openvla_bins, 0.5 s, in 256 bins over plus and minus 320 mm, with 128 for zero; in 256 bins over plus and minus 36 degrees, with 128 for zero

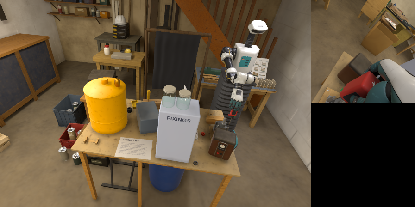R 586 31 1268, -7 81 57, -24 55 -80, 34, tips 23 23 124, 19 74 126, 3 72 125, -13 64 121, -28 68 109. Base. Camera 1038, 5 -82 -57

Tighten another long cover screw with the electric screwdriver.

128 129 126 127 134 133 51 129 128 128 128 128 128 128 128 128 128 128 128 128 128 128 128 128 128
